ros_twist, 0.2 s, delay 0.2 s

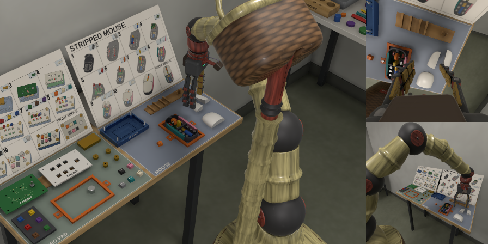R 651 -178 72, -2 -1 -100, 48 -88 0, 73. Base. Camera -541 790 1327, 59 -46 -67, -57 -82 6

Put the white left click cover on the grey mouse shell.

twist: {linear: {x: 0.028, y: -0.027, z: -0.021}, angular: {x: 0.06, y: 0.03, z: 1.45}}
gripper: {position: 0.073}
cmd_vel: {linear: {x: 0.000, y: 0.000}, angular: {z: 0.00}}
